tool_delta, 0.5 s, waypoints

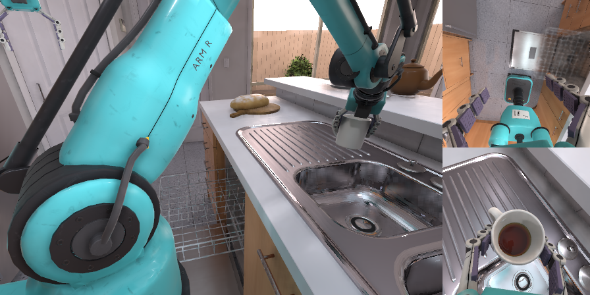R 418 240 658, 23 81 54, 87 8 -48, 76. L -563 -23 723, 0 100 0, 85 0 53, 116. Camera 1240, -1 40 91, 100 3 0

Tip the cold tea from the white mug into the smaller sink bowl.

R418486447508478542490 L500501500
